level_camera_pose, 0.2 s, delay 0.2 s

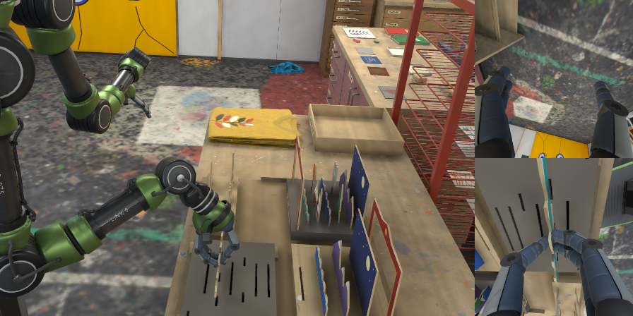R -18 742 870, 9 100 0, -99 9 4, 0, tips 0 -12 146, 12 4 144, -12 4 144. L -375 755 1666, 7 97 24, -97 11 -20, 126, tips 0 75 145, 12 -74 147, -12 -74 147. Camera 845, 2 48 88, 100 -4 0
R496686467509600500401509504000t500500500i500500500m500500500 L406689667507597524403511480126t500500500i500500500m500500500

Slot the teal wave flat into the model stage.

R489688468509600500400509504000t500509496i500492496m500492496 L406689666
